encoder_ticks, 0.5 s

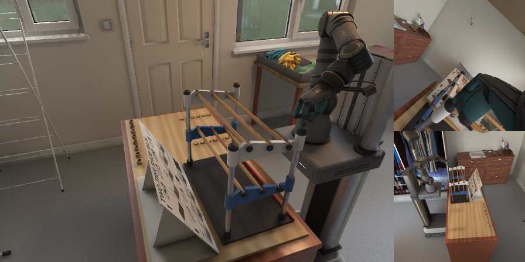R joints -58 -25 1 128 -51 53 82, 327 230 371, 25 9 -96, 97 2 26, 0, tips 18 37 67, 15 41 105, 5 36 63. Torso joints 589. Base. Camera 759 690 704, -25 -82 -51, -95 31 -2
1394,1766,2060,3504,1463,2646,2983,0,18,37,67,15,41,105,5,36,63,589,0,0,2048

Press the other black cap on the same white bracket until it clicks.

1400,1776,2061,3521,1454,2629,3000,0,18,37,67,14,40,105,5,36,62,587,0,0,2048
